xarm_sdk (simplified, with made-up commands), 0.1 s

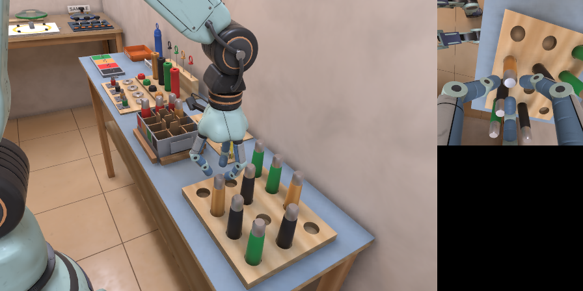R 308 -167 129, 1 1 -100, 79 -61 0, 30, tips 0 -24 146, 20 12 147, -20 11 146. Base. Camera -93 -438 518, 68 47 -57, 60 -80 5
arm.set_servo_cartesian([308.0, -166.7, 128.5, -180.0, -0.6, 52.4])
arm.set_gripper_position(182)
arm.move_thumb(0.0, -23.7, 146.0)
arm.move_index(20.0, 11.7, 146.6)
arm.move_middle(-19.8, 11.4, 146.2)
base.move(0.0, 0.0, 0.0)

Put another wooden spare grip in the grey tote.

arm.set_servo_cartesian([307.6, -167.3, 128.1, -179.8, 0.2, 52.4])
arm.set_gripper_position(183)
arm.move_thumb(0.0, -23.8, 146.0)
arm.move_index(20.2, 11.7, 146.5)
arm.move_middle(-19.4, 11.5, 146.1)
base.move(0.1, 0.0, 0.0)
